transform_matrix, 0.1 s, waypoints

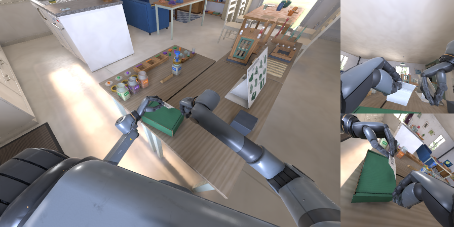R 508 60 966, 0 0 -100, 69 72 0, 0, tips 16 42 123, 24 53 125, 6 51 125, -13 51 121. L 501 195 1007, 53 -79 -30, -68 -19 -71, 0, tips 16 -41 123, 24 -52 124, 6 -55 124, -13 -49 121. Base. Head 18 54. Camera 120 22 1483, 56 18 -81, 30 -95 0
right matrix: -0.723 0.691 0.004 0.508 0.690 0.723 -0.003 0.060 -0.005 0.001 -1.000 0.966; gripper: 0.000; thumb: 0.016 0.042 0.123; index: 0.024 0.053 0.125; middle: 0.006 0.051 0.125; ring: -0.013 0.051 0.121
left matrix: -0.505 -0.681 0.530 0.501 -0.576 -0.191 -0.794 0.195 0.642 -0.707 -0.296 1.007; gripper: 0.000; thumb: 0.016 -0.041 0.123; index: 0.024 -0.052 0.124; middle: 0.006 -0.055 0.124; ring: -0.013 -0.049 0.121
base: 0.000 0.000 0.000
head: 0.308 0.937

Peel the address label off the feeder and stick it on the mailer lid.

right matrix: -0.723 0.691 0.004 0.508 0.690 0.723 -0.003 0.059 -0.005 0.001 -1.000 0.966; thumb: 0.017 0.044 0.122; index: 0.024 0.050 0.124; middle: 0.006 0.050 0.124
left matrix: -0.446 -0.705 0.551 0.498 -0.546 -0.273 -0.792 0.200 0.709 -0.654 -0.263 1.003; thumb: 0.018 -0.046 0.121; index: 0.024 -0.047 0.122; middle: 0.006 -0.054 0.123
base: 0.000 0.000 -0.001
head: 0.313 0.936
